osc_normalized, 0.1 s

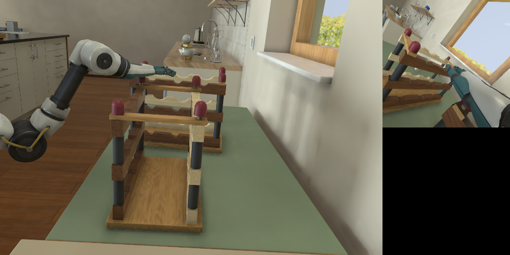R 691 -132 233, 46 14 -88, 85 23 48, 30, tips 56 103 75, 27 144 97, 4 153 102, -18 145 98, -40 122 85. Base. Camera 306 -1039 455, 50 81 -32, 86 -50 7

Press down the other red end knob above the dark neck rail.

[0.001, 0.001, -0.018, 0.000, 0.000, 0.000, 0.38, 0.000, 0.000, 0.000, 0.000, 0.000, 0.000, 0.000, 0.000, 0.000, 0.000, 0.000, 0.000, 0.000, 0.000, 0.000, 0.000, 0.000, 0.000]
